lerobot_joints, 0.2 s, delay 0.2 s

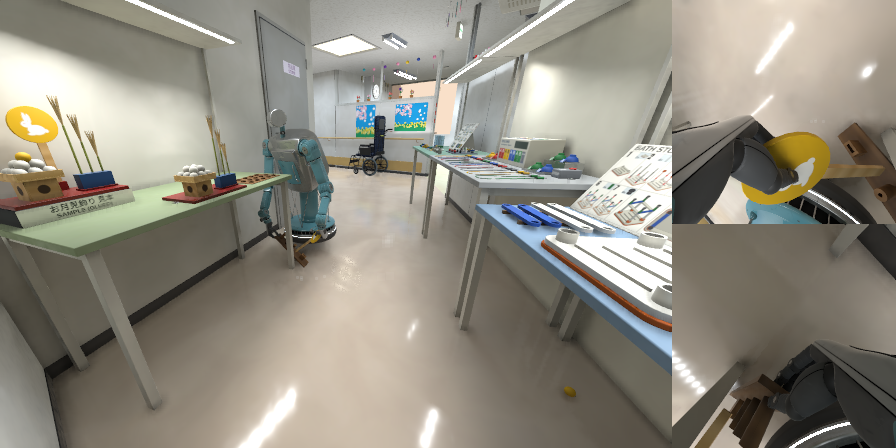R joints 32 4 -43 48 41 -48 88, 356 -5 227, -27 84 -47, 11 -46 -88, 7, tips 15 32 124, 22 53 125, 5 56 125. L joints 11 15 24 69 30 -96 73, 249 347 295, -14 -86 -49, 53 -48 70, 3, tips 14 -35 124, 19 -53 126, 4 -53 125. Torso joints 20. Base. Camera 1389 1542 1036, -70 -62 -37, -66 75 -1
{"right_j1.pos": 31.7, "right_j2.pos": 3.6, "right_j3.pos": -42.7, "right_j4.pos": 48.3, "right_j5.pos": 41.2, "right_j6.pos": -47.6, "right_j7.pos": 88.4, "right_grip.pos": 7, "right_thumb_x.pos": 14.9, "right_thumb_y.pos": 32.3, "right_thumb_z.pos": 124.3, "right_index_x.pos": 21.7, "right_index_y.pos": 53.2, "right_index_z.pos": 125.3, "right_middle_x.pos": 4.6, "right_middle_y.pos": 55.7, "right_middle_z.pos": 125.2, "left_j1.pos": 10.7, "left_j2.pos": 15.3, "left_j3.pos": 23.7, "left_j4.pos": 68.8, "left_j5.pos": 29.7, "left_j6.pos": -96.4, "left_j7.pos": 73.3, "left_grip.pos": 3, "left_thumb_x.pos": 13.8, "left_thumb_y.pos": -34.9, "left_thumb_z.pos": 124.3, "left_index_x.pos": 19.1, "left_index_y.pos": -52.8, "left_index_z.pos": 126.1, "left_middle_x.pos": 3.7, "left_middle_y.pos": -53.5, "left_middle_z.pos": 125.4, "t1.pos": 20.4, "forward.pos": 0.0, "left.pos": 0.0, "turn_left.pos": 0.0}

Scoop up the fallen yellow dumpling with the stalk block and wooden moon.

{"right_j1.pos": 31.8, "right_j2.pos": 3.7, "right_j3.pos": -42.5, "right_j4.pos": 48.2, "right_j5.pos": 42.0, "right_j6.pos": -47.7, "right_j7.pos": 87.7, "right_grip.pos": 0, "right_thumb_x.pos": 21.4, "right_thumb_y.pos": 65.3, "right_thumb_z.pos": 109.3, "right_index_x.pos": 19.1, "right_index_y.pos": 33.6, "right_index_z.pos": 116.1, "right_middle_x.pos": 4.5, "right_middle_y.pos": 46.4, "right_middle_z.pos": 121.4, "left_j1.pos": 9.8, "left_j2.pos": 16.0, "left_j3.pos": 24.5, "left_j4.pos": 70.2, "left_j5.pos": 30.4, "left_j6.pos": -97.6, "left_j7.pos": 73.0, "left_grip.pos": 0, "left_thumb_x.pos": 19.2, "left_thumb_y.pos": -58.8, "left_thumb_z.pos": 114.5, "left_index_x.pos": 19.7, "left_index_y.pos": -34.7, "left_index_z.pos": 118.6, "left_middle_x.pos": 4.2, "left_middle_y.pos": -48.1, "left_middle_z.pos": 122.9, "t1.pos": 20.5, "forward.pos": 0.0, "left.pos": 0.0, "turn_left.pos": 0.0}
